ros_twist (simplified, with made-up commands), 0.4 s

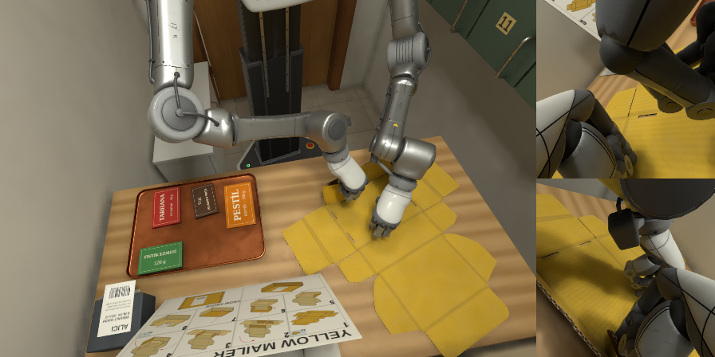R 507 10 61, -9 -4 -100, 91 41 -9, 0, tips 22 47 87, 18 53 135, 7 47 80, -11 43 72. L 624 46 17, 7 -7 -100, -70 71 -10, 0, tips 22 -48 87, 19 -51 134, 6 -47 81, -11 -43 71. Base. Camera 807 -281 751, -52 11 -85, 32 94 -7

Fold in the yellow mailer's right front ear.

right_twist: {linear: {x: 0.044, y: -0.061, z: 0.108}, angular: {x: 0.23, y: -0.47, z: 0.07}}
right_gripper: {position: 0.000}
right_thumb: {thumb_x: 0.000, thumb_y: 0.000, thumb_z: 0.000}
right_index: {index_x: 0.003, index_y: -0.006, index_z: -0.002}
right_middle: {middle_x: 0.000, middle_y: 0.000, middle_z: 0.000}
right_ring: {ring_x: 0.000, ring_y: 0.000, ring_z: 0.000}
left_twist: {linear: {x: 0.000, y: 0.000, z: 0.000}, angular: {x: 0.00, y: 0.00, z: 0.00}}
left_gripper: {position: 0.000}
left_thumb: {thumb_x: 0.000, thumb_y: 0.000, thumb_z: 0.000}
left_index: {index_x: 0.000, index_y: 0.000, index_z: 0.000}
left_middle: {middle_x: 0.000, middle_y: 0.000, middle_z: 0.000}
left_ring: {ring_x: 0.000, ring_y: 0.000, ring_z: 0.000}
cmd_vel: {linear: {x: 0.000, y: 0.000}, angular: {z: 0.000}}
